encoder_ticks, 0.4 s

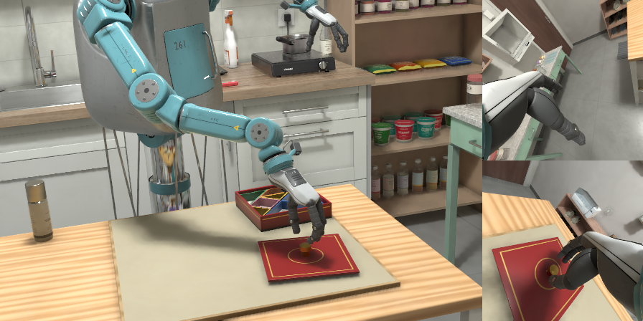R joints 44 23 -33 46 14 -51 42, 611 -368 73, 0 1 -100, 90 -44 0, 39, tips 15 20 124, 24 74 125, 7 74 125. L joints 61 110 -68 129 76 -46 30, 335 447 323, 0 0 -100, -100 0 0, 96, tips 15 12 123, 21 -106 124, 4 -106 125. Torso joints 541. Base. Camera 1122 -1495 641, -48 82 -31, 87 48 -6
2553,2308,1677,2576,2213,1465,2521,39,15,20,124,24,74,125,7,74,125,2742,3294,1278,3516,2914,1529,2385,96,15,12,123,21,-106,124,4,-106,125,541,0,0,2048

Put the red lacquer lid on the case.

2564,2304,1676,2553,2216,1473,2508,40,15,19,124,24,74,125,6,74,125,2742,3294,1278,3515,2915,1529,2384,96,15,12,123,21,-106,124,4,-106,125,541,0,0,2048
